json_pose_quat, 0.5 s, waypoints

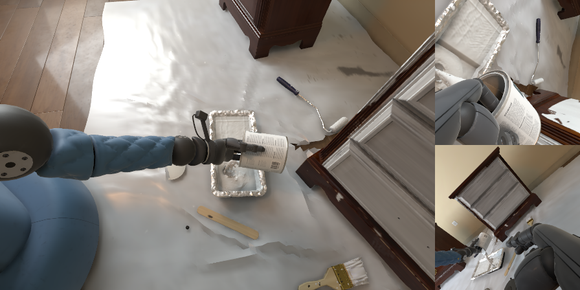R 432 -79 370, -55 81 -20, 84 53 -13, 96, tips 17 -13 122, 29 106 123, 6 107 125, -18 107 121. L 497 638 247, 89 46 5, 21 -51 84, 0, tips 17 -33 123, 24 -49 124, 6 -48 122, -13 -51 121. Camera 552 329 761, -26 43 -87, 83 56 3
{"right": {"position": [0.432, -0.079, 0.370], "rotation": [0.577, -0.410, -0.657, -0.260], "gripper": 0.096, "thumb": [0.017, -0.013, 0.122], "index": [0.029, 0.106, 0.123], "middle": [0.006, 0.107, 0.125], "ring": [-0.018, 0.107, 0.121]}, "left": {"position": [0.497, 0.638, 0.247], "rotation": [0.186, 0.511, 0.461, 0.701], "gripper": 0.000, "thumb": [0.017, -0.033, 0.123], "index": [0.024, -0.049, 0.124], "middle": [0.006, -0.048, 0.122], "ring": [-0.013, -0.051, 0.121]}}

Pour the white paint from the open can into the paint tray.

{"right": {"position": [0.433, -0.078, 0.370], "rotation": [0.576, -0.410, -0.658, -0.260]}, "left": {"position": [0.467, 0.637, 0.277], "rotation": [0.245, 0.377, 0.446, 0.774], "thumb": [0.020, -0.060, 0.111], "index": [0.022, -0.027, 0.112], "middle": [0.006, -0.045, 0.121], "ring": [-0.013, -0.046, 0.119]}}
